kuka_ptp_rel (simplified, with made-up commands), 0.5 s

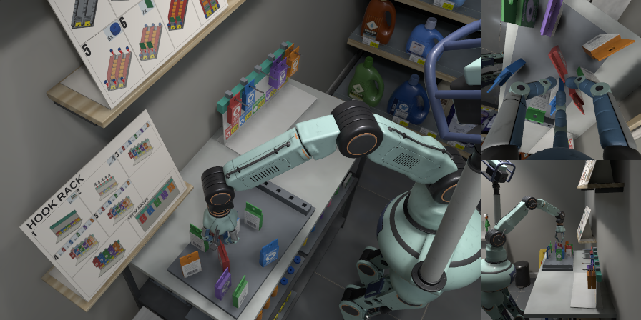R joints -40 42 73 -4 61 50, 463 391 999, 0 0 -100, 99 -14 0, 18, tips 0 -17 146, 15 9 146, -15 8 146. Torso joints 307. Base. Camera 90 926 2184, 31 -53 -79, -87 -50 0

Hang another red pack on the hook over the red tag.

PTP_REL {A1 0.39, A2 1.77, A3 0.95, A4 0.46, A5 -2.84, A6 -0.98}
GRIP(16.6)
SET_thumb({thumb_x 0.0, thumb_y 1.9, thumb_z 0.1})
SET_index({index_x -1.6, index_y -1.0, index_z 0.0})
SET_middle({middle_x 2.0, middle_y -1.1, middle_z 0.0})
